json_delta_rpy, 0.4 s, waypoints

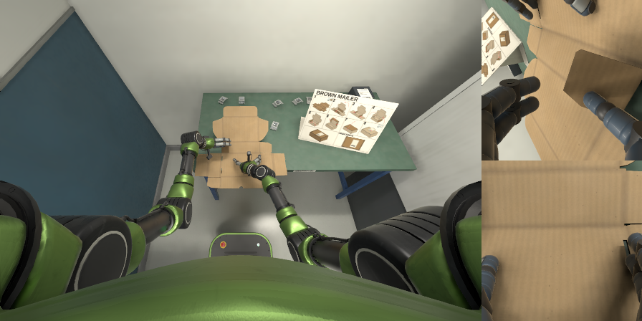R 579 -37 19, 75 2 -66, 7 -100 5, 126, tips 0 -75 145, 12 74 147, -12 74 146. L 638 85 87, 31 -81 -50, 24 58 -78, 44, tips 0 31 145, 12 -30 147, -12 -31 147. Base. Head 0 62. Camera 94 1 913, 47 0 -88, 0 -100 0

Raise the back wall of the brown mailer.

{"right": {"position": {"x": 0.0, "y": -2.1, "z": -1.9}, "rotation": {"roll": -1.7, "pitch": 0.6, "yaw": -0.7}, "grip": 0.93, "thumb": {"thumb_x": 0.0, "thumb_y": 11.8, "thumb_z": 4.8}, "index": {"index_x": 0.0, "index_y": -0.5, "index_z": 0.8}, "middle": {"middle_x": 0.0, "middle_y": -7.9, "middle_z": 3.1}}, "left": {"position": {"x": -3.6, "y": 61.1, "z": 7.1}, "rotation": {"roll": -1.6, "pitch": 3.4, "yaw": 10.0}, "grip": 0.46, "thumb": {"thumb_x": 0.0, "thumb_y": 7.6, "thumb_z": 0.0}, "index": {"index_x": 0.0, "index_y": -5.4, "index_z": 0.0}, "middle": {"middle_x": 0.0, "middle_y": -5.3, "middle_z": 0.0}}, "base": {"forward": 0.1, "left": 0.0, "turn_left": 0.0}}
